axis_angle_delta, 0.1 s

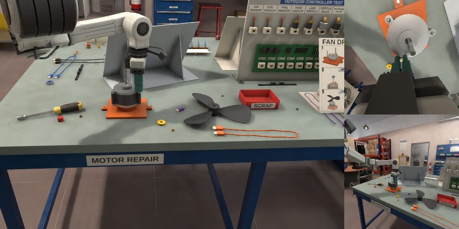R 796 -69 988, 0 0 -100, 99 13 0, 9. Base. Camera -205 -300 1479, 86 9 -51, 12 -99 4

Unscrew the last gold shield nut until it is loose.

position: 0.0 0.0 0.0; rotation: -0.02 -0.09 1.00 0.9; gripper: 1.9
